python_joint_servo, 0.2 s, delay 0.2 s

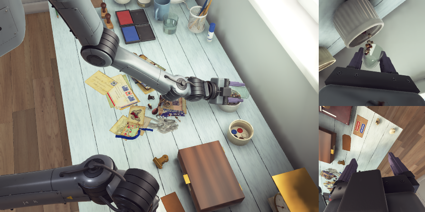R joints 22 -10 -43 81 31 -106 13, 461 46 239, 0 0 -100, 0 -100 0, 94. L joints 0 13 28 54 20 3 -23, 407 696 90, 54 77 -34, -44 60 67, 48. Torso joints 672. Base. Camera 612 -122 1012, -34 49 -80, 78 62 5
right.servo_j([0.389, -0.169, -0.753, 1.417, 0.548, -1.855, 0.227])
right.gripper.move(0.094)
left.servo_j([0.003, 0.230, 0.484, 0.937, 0.351, 0.055, -0.399])
left.gripper.move(0.048)
torso.move(0.672)
base.move(0.000, 0.000, 0.000)

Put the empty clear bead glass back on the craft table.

left.servo_j([0.010, 0.219, 0.521, 0.931, 0.327, 0.071, -0.332])
left.gripper.move(0.043)
